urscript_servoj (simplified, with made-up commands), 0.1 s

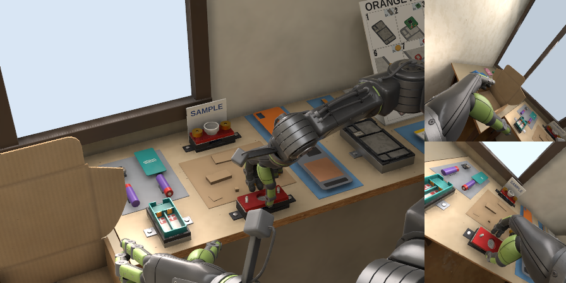R joints 90 12 -89 98 55 -100 102, 496 6 37, -1 -1 -100, 94 -33 0, 42, tips 15 18 125, 24 75 126, 6 74 126, -10 40 65, -21 39 59. L joints -18 53 94 142 89 -90 88, 275 405 289, 76 -53 -38, -60 -79 -9, 96, tips 15 12 123, 21 -106 124, 4 -106 125, -13 -107 122, -28 -104 102. Torso joints 273. Base. Camera -271 795 900, 63 -54 -56, -67 -74 -4
right: servoj([1.5735, 0.2089, -1.5600, 1.7135, 0.9513, -1.7436, 1.7763])
right: rq_move(144)
right: set_thumb([0.015, 0.018, 0.125])
right: set_index([0.024, 0.075, 0.126])
right: set_middle([0.006, 0.074, 0.126])
right: set_ring([-0.010, 0.040, 0.065])
right: set_little([-0.021, 0.039, 0.059])
left: servoj([-0.3124, 0.9306, 1.6399, 2.4787, 1.5529, -1.5712, 1.5305])
left: rq_move(0)
left: set_thumb([0.015, 0.012, 0.123])
left: set_index([0.021, -0.106, 0.124])
left: set_middle([0.004, -0.106, 0.125])
left: set_ring([-0.013, -0.107, 0.122])
left: set_little([-0.028, -0.104, 0.102])
set_torso([0.273])
set_base([0.000, 0.000, 0.0000])

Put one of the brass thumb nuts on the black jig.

right: servoj([1.5939, 0.2415, -1.5413, 1.7220, 0.9638, -1.7111, 1.6946])
right: rq_move(153)
right: set_thumb([0.015, 0.019, 0.125])
right: set_index([0.024, 0.073, 0.126])
right: set_middle([0.006, 0.073, 0.125])
right: set_ring([-0.010, 0.040, 0.066])
right: set_little([-0.021, 0.040, 0.060])
left: servoj([-0.3124, 0.9313, 1.6399, 2.4792, 1.5528, -1.5712, 1.5314])
set_base([0.000, 0.000, 0.0001])
